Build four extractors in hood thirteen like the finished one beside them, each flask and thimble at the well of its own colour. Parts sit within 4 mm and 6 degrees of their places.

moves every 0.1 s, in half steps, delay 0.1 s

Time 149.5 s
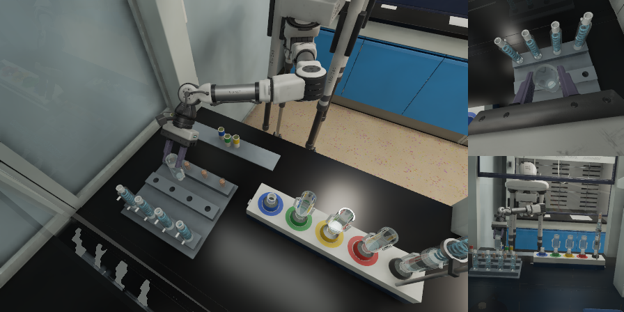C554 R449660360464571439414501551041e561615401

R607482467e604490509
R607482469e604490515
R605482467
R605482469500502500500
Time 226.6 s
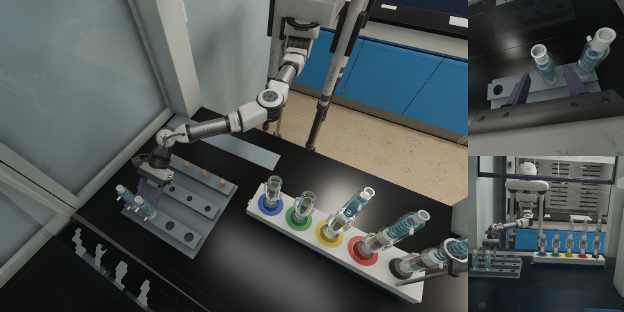C554 R415687339462565434414501551059e523643408

R485526476
R490518482
R494508490
hold
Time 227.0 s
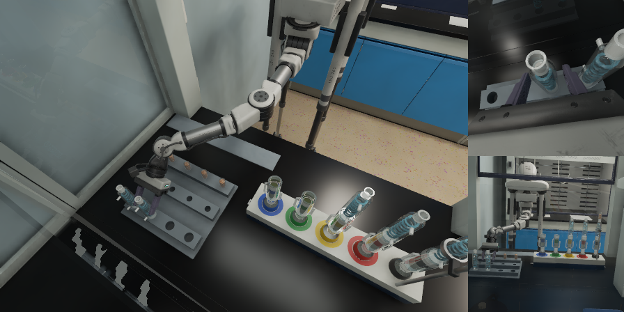C554 R413691335462565434414501551059e517645411

hold
R500500500500500500473
hold
hold
hold
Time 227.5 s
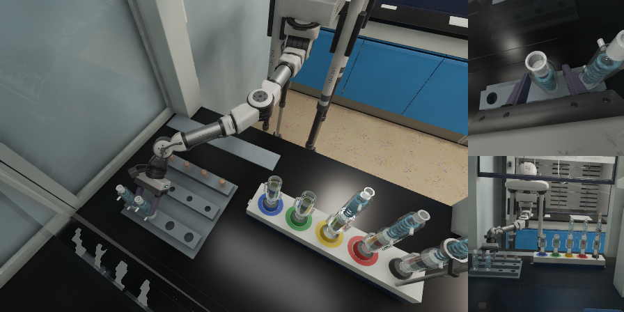C554 R413691335462565434414501551045e517645411

hold
hold
R500500500500500500493
R500500500500500500504
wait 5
R500486500
R500470500
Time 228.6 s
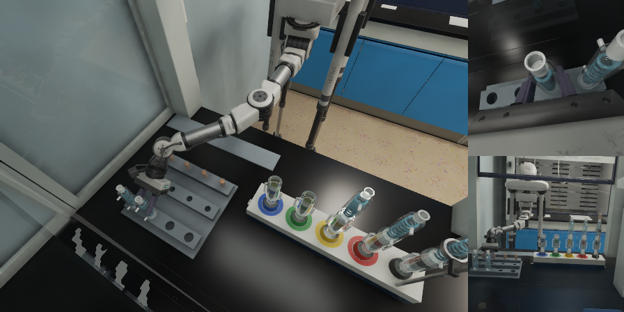C554 R413691335462565434414501551037e517645411

R500444500
R500430500
R500436500
R500458500
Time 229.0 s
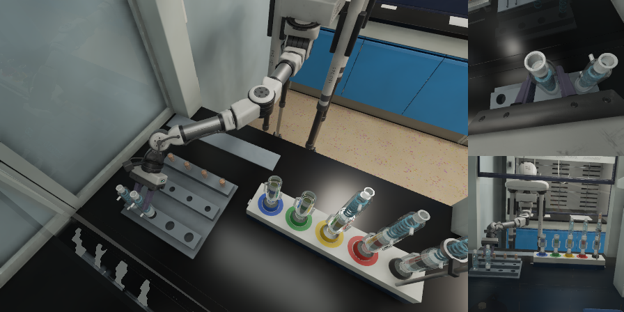C554 R413678334462565434414501551037e518639410

R500480500
hold
hold
hold
R500486500
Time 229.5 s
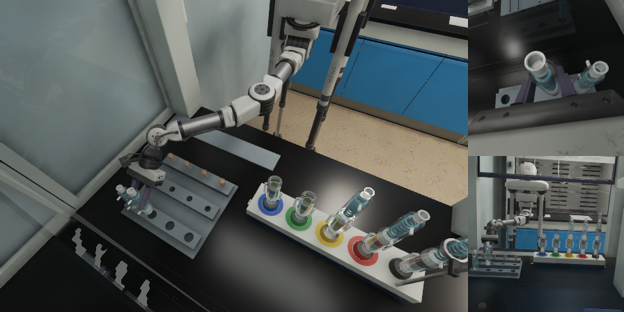C554 R413676334462565434414501551037e518638410

R504470500
R520446497
R542434493
R570432488
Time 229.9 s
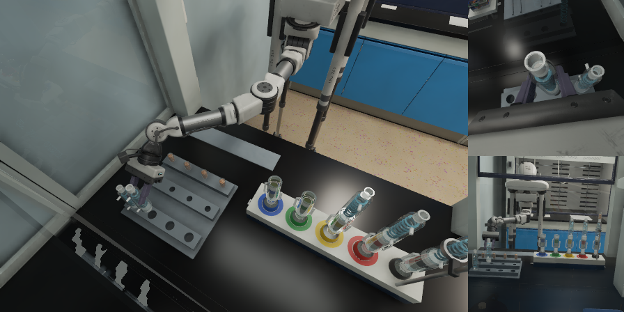C554 R417667334462565434414501551037e522633408

R592440484e601464463
R607448483
R608454485
R610458485
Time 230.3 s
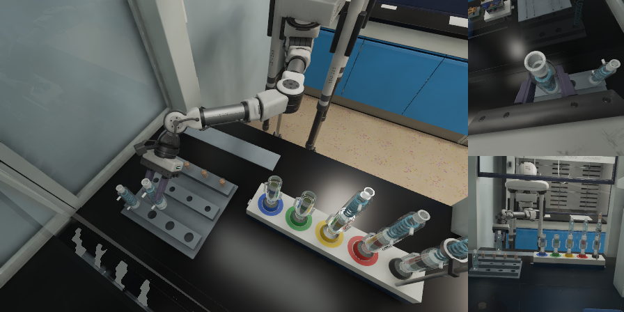C554 R437656331462565434414501551037e544627401

R610460485
R612462485
R612464487
R612466487
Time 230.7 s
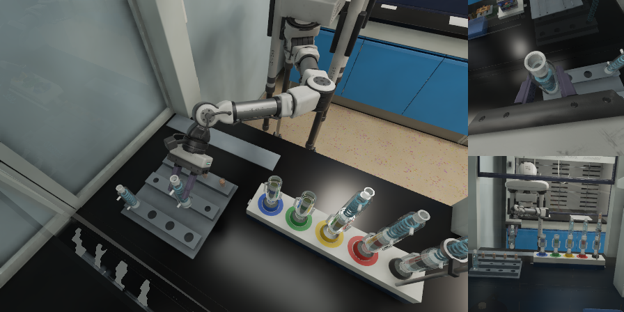C554 R459648328461565434414501551037e565624399

R612466487
R614466489
R614466491500502500500
R614466491
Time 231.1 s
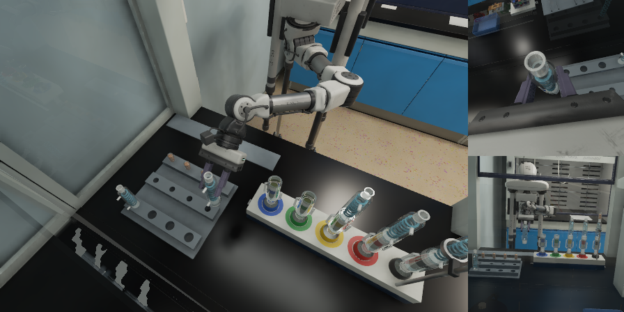C554 R483641325461565434414500551037e585622402

R614468491
R612468493
R612470495
R614470495
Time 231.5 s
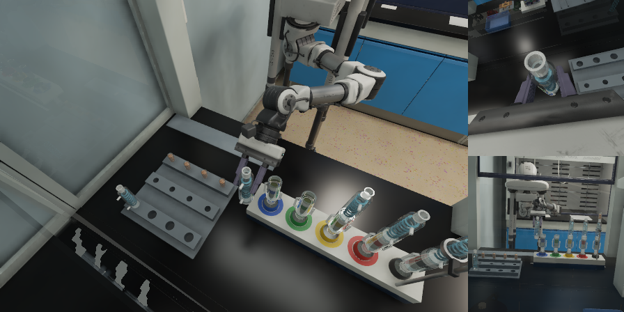C554 R506634324461564434414500552037e602622408

R614472495
R616474497
R614480499
R604486501
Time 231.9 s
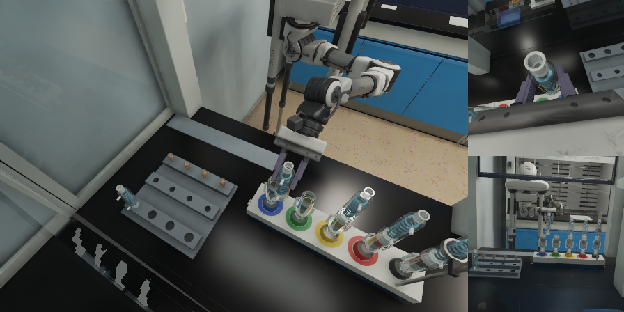C554 R529629323461564434414500552037e616623417

R588494500
R562502502
R540510501
R518508500
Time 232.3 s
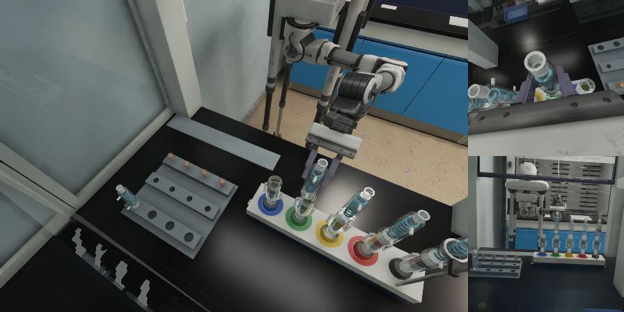C554 R544629323460564435415500552037e623626422

hold
hold
R500506500
R500516498
R500524498
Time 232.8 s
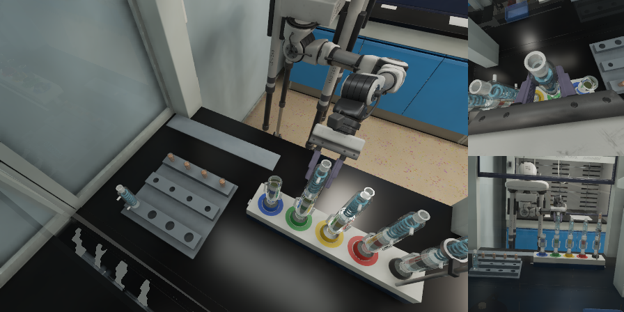C554 R544631323461565435414500552037e624627423

R500526500
R500526502
R500522502
R500520500
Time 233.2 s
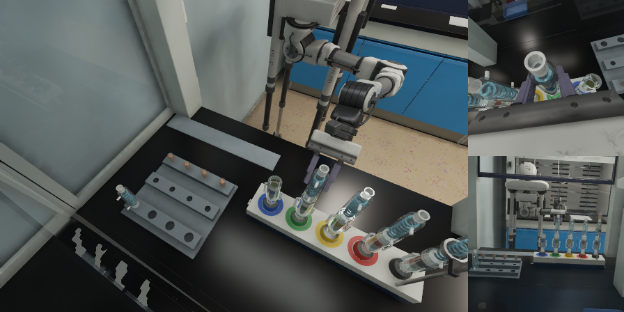C554 R544636323461565435414500552037e625630423

R500516500
R500510500
hold
hold
